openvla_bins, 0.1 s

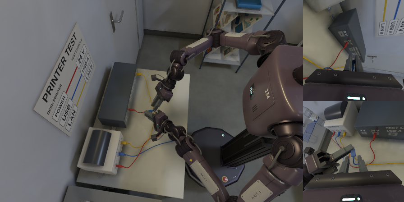R 15 28 963, -48 78 40, -26 -56 78, 26. L -24 68 964, -68 -38 63, -12 -79 -61, 8. Base. Camera 1027, 0 -47 -88

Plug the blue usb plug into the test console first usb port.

125 132 130 128 128 127 59 128 128 128 128 128 128 0 128 128 128
